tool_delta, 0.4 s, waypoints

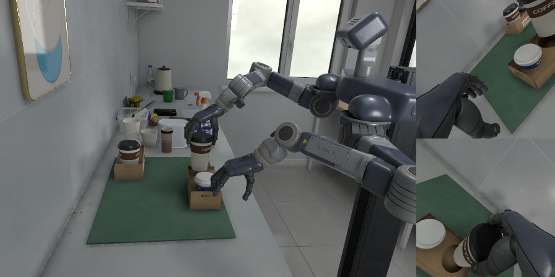R -1 389 1078, -9 100 -1, -97 -9 -21, 75, tips 15 5 125, 21 97 126, 4 93 126, -13 90 122, -27 92 108. L 92 446 810, -14 99 2, 98 14 -17, 68, tips 15 -6 124, 21 -89 126, 4 -88 125, -12 -89 122, -27 -90 109. Base. Camera 584, 2 33 94, 100 -6 0

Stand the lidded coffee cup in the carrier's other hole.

R512490507501501498485t500514500i500494501m500494500r500499500l500502500 L500500500500500500501t500500500i500501500m500500500r500500500l499499500 B500500500
